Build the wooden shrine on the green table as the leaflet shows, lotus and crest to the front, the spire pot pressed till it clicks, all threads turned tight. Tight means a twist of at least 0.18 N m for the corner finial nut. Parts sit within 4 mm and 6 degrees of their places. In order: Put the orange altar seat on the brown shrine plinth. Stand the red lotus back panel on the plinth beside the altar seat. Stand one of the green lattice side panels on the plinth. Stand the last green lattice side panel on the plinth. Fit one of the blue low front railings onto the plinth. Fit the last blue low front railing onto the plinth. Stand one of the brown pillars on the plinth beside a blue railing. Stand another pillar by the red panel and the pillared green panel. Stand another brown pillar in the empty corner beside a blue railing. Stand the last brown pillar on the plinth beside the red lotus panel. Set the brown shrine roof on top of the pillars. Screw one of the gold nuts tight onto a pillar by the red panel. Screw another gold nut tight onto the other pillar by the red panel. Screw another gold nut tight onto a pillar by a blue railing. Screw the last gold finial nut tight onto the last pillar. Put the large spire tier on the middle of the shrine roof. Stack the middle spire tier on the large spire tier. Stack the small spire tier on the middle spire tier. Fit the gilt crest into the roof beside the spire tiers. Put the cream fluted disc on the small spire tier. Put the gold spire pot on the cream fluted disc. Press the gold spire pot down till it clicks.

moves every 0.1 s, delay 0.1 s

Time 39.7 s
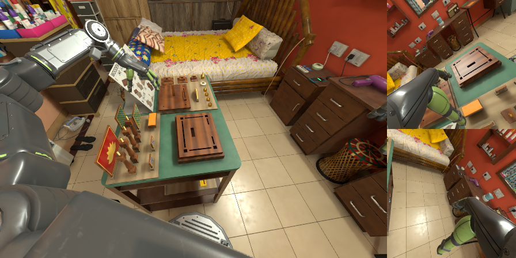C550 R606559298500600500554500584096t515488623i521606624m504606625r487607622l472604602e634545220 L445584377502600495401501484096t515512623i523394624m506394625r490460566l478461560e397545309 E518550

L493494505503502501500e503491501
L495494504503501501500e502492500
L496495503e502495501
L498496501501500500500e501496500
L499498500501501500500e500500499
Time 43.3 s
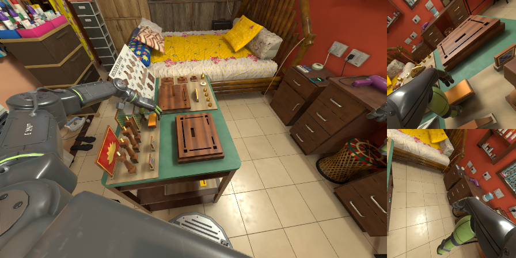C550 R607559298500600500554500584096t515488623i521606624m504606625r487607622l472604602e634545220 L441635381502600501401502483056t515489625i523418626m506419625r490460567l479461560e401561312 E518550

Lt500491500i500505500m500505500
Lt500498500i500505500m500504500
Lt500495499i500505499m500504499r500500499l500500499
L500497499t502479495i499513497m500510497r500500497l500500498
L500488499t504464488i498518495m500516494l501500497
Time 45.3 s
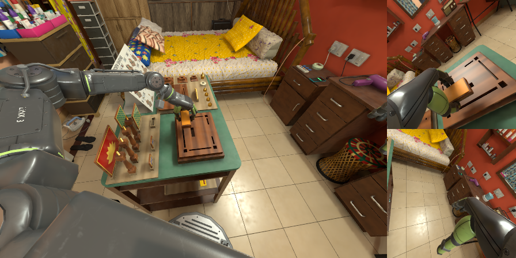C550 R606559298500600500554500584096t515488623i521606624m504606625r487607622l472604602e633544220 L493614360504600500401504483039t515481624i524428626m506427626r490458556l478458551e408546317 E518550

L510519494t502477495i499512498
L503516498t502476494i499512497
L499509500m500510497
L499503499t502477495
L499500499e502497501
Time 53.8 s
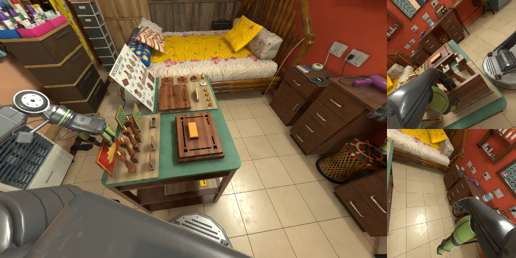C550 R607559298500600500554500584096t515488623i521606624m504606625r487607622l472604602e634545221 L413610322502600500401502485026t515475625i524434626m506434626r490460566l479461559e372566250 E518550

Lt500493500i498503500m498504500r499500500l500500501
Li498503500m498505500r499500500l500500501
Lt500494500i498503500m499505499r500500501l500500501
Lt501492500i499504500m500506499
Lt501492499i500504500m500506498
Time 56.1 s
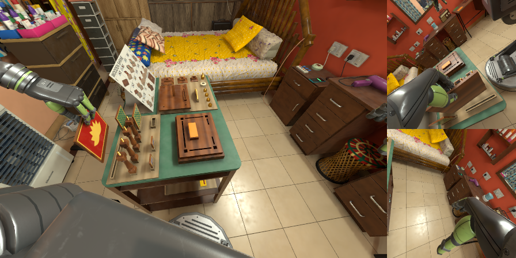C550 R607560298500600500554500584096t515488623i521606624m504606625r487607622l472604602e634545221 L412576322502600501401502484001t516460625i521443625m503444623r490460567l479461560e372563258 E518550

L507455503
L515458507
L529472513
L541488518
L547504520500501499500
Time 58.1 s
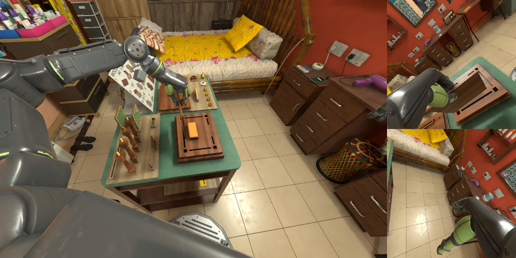C550 R606559298500600500554500584096t515488623i521606624m504606625r487607622l472604602e633545220 L486588356505600500401505488001t516460625i521443625m503445623r490460567l479461560e399542311 E518550

L499510499e501501501
L500504500
hold
L499499499
hold
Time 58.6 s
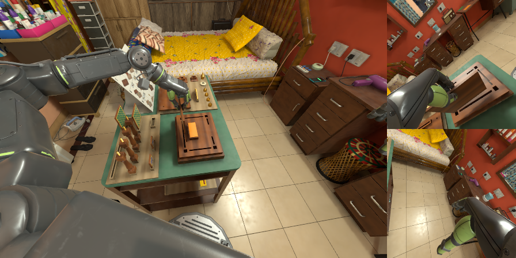C550 R606559298500600500554500584096t515488623i521606624m504606625r487607622l472604602e634545220 L486592356505600501401505488001t516460625i521443625m503445623r490460567l479461560e400544311 E518550

hold
hold
hold
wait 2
L499498498
hold
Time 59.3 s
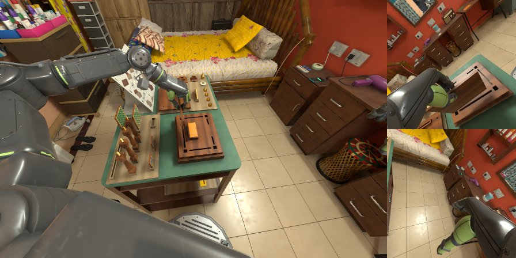C550 R606559298500600500554500584096t515488623i521606624m504606625r487607622l472604602e634545220 L486592356505600501401506488001t516460625i521443625m503445623r490460567l479461560e400544311 E518550

hold
hold
L501504499497504501500
L503510498495507503500
L503512498496505503500
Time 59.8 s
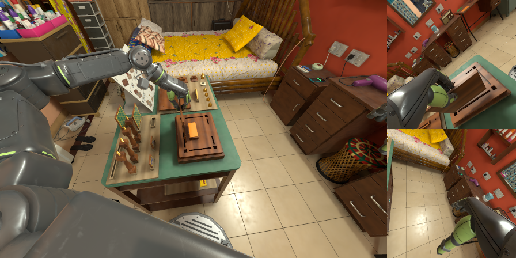C550 R606559298500600500554500584096t515488623i521606624m504606625r487607622l472604602e634545220 L486593356505600499401505490001t516460625i521443625m503445623r490460567l479461560e400544312 E518550

L501510498498503501500
L499508499499501500500
L499507499
L500507499
L500508498
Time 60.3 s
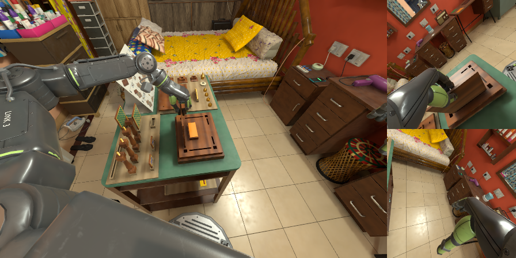C550 R606559298500600500554500584096t515488623i521606624m504606625r487607622l472604602e634545220 L487599355502600495400502495001t516460625i521443625m503445623r490460567l479461560e403546314 E518550

L500505498
hold
hold
L500502500
L500505500
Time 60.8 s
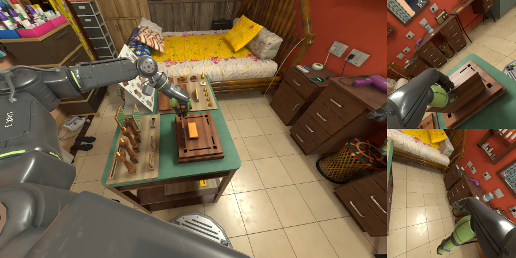C550 R606559298500600500554500584096t515488623i521606624m504606625r487607622l472604602e634545220 L487602355502600495400502495001t516460625i521443625m503445623r490460567l479461560e403547314 E518550

L499507499
L499507499
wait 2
L500500498
hold
Lt499497499i500505499m501504499
Lt500499500i500502500m500501500
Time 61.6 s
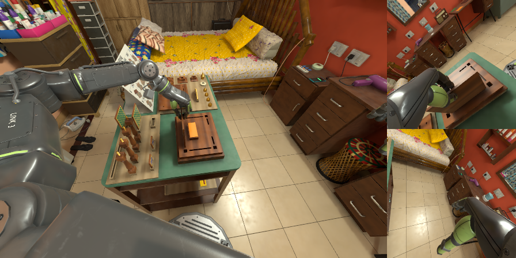C550 R606559298500600500554500584096t515488623i521606624m504606625r487607622l472604602e634545220 L487605355502600495400502495002t515461625i521443625m504445623r490460567l479461560e403549314 E518550

Lt500501500i500499500m500499500
L499499499t500502500i500496500m499496500
L499497499t500504499i499494500m499494500
L499489500t500511499i501490500m501489501e501492500
L499479500t500509499i502495500m502493501
L496471501t500506500m502497501
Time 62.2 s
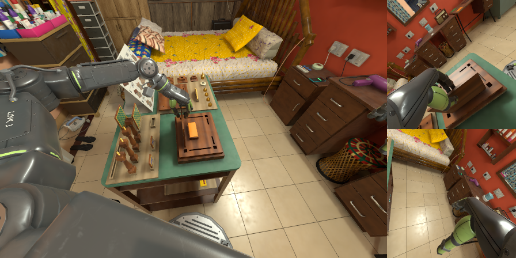C550 R607559298500600500554500584096t515488623i521606624m504606625r487607622l472604602e634544220 L487602355502600495400502495018t515468624i521435625m503436624r490460567l479461560e403547314 E518550

L490469503i502501500m502500501
L476479508501499500500
L463492513501498500500
L454502515500497500500
L451507516500497500500e484504486
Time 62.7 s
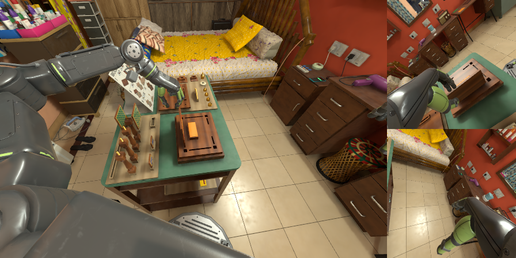C550 R606559298500600500554500584096t515488623i521606624m504606625r487607622l472604602e634544221 L475592359503600496400502494022t515472624i524435625m506435625r490460567l479461560e399545311 E518550

L451509516501498500500
L453508516501498501500
L453509515501498501500
L453508516501498501500
L453508516501498500500
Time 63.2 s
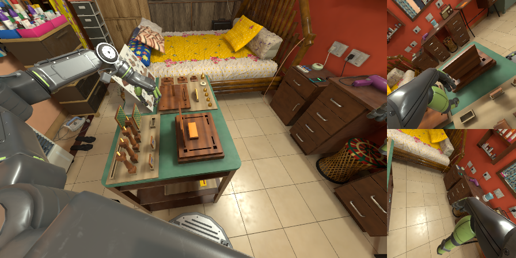C550 R607559298500600500554500584096t515488623i521606624m504606625r487607622l472604602e634545220 L452597367503600498401502490022t515472624i524435625m506435625r490460567l479461560e392548304 E518550

L453509515500498500500e499501498
L456509514500498501500
L463509513501498501500
L473515508
L481519505
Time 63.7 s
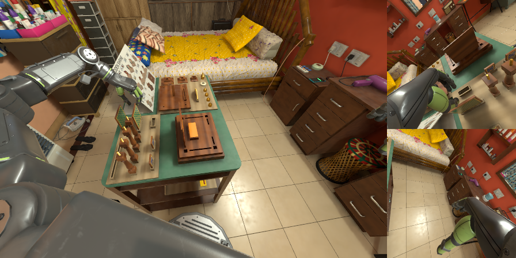C550 R607559298500600500554500584096t515488623i521606624m504606625r487607622l472604602e634545220 L426603376502600499401502485022t515472624i524435625m506435625r490460567l479461560e391550303 E518550

L491518502
L497515501
L500509499
L501503499
hold
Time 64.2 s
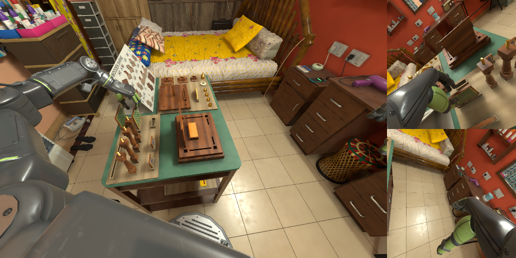C550 R607559298500600500554500584096t515488623i521606624m504606625r487607622l472604602e634545220 L422612377502600499401502485022t515472624i524435625m506435625r490460567l479461560e393553305 E518550

L500499499
hold
L500499499500499500500
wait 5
L501499498
hold
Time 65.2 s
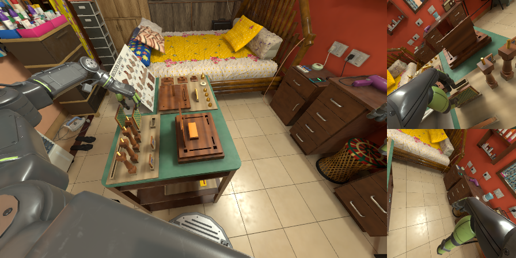C550 R607559298500600500554500584096t515488623i521606624m504606625r487607622l472604602e634545220 L422612377502600499401502484022t515472624i524435625m506435625r490460567l479461560e393554305 E518550

hold
hold
L501506500501500500500
L502514501502500500500
L502517501
L501514500
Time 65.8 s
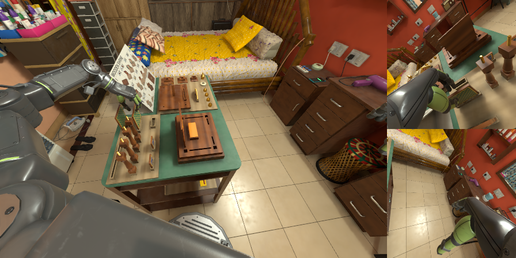C550 R607559298500600500554500584096t515488623i521606624m504606625r487607622l472604602e634545220 L423615377502600500401502484022t515472624i524435625m506435625r490460567l479461560e393555305 E518550

L500507499
hold
hold
L500499499
Lt500493500i498503500m498504501
Lm498505500
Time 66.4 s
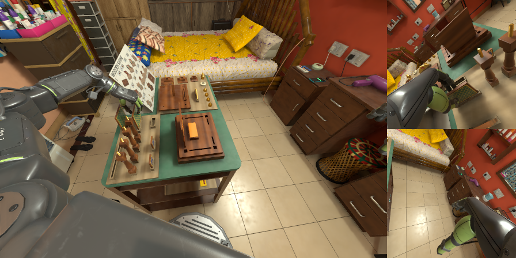C550 R607559298500600500554500584096t515488623i521606624m504606625r487607622l472604602e634545220 L423619378502600501401502484022t515472624i524435625m506435625r490460567l479461560e393556305 E518550

Lt500493500i498503500m498505499
Lt501491499i499503500m500506498
Lt501491499i500504500m500506498
Li500504500m500505499
Lt501494499i500505499m500506498
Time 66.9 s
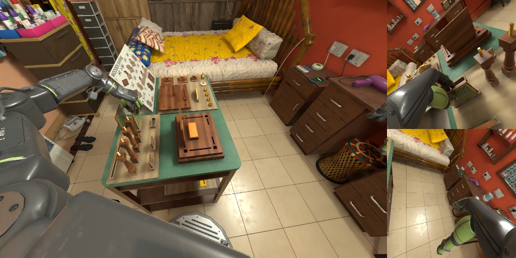C550 R607559298500600500554500584096t515488623i521606624m504606625r487607622l472604602e634545220 L423619378502600501401502484005t516461624i521440625m504442624r490460567l479461560e393556305 E518550

Lt501492497i499506498
Lt500490497i499507498m500507497
Lt500490496i499507497
Lt500488495i500507497m501507496
Lt500486495i500507497
hold
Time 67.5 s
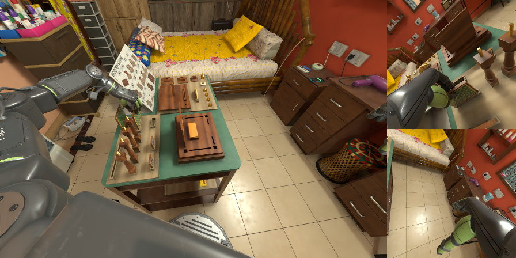C550 R607559298500600500554500584096t515488623i521606624m504606625r487607622l472604602e634545220 L423619378502600501401502484001t515460624i521444624m504444624r490460567l479461560e393556305 E518550

L501496499
L500487499
L501477499500499500500e497489498
L506470502500496500500
L514468506501492500500
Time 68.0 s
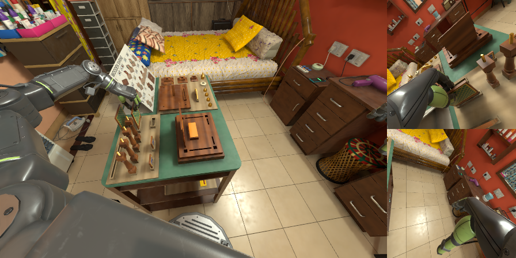C550 R607559298500600500554500584096t515488623i521606624m504606625r487607622l472604602e634545220 L423613378502600501401502483001t516460624i521444625m504444624r490460567l479461560e393554304 E518550

L526474512501485500500
L535484516500480500500
L540489518500478499500
L540491517501477499500
L539491515501476500500
